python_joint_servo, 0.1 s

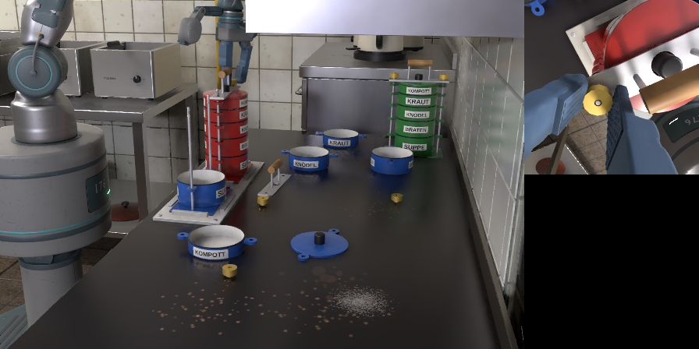R joints -15 16 108 -2 60 -117, 484 118 238, -5 -5 -100, -72 -69 7, 24. Torso joints 19. Base. Camera 770 -1426 505, -12 94 -32, 99 13 0
arm.servo_j([-0.270, 0.271, 1.883, -0.035, 1.048, -2.050])
arm.gripper.move(0.024)
torso.move(0.019)
base.move(0.000, 0.000, 0.000)

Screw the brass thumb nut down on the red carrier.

arm.servo_j([-0.265, 0.273, 1.880, 0.005, 1.056, -1.552])
arm.gripper.move(0.014)
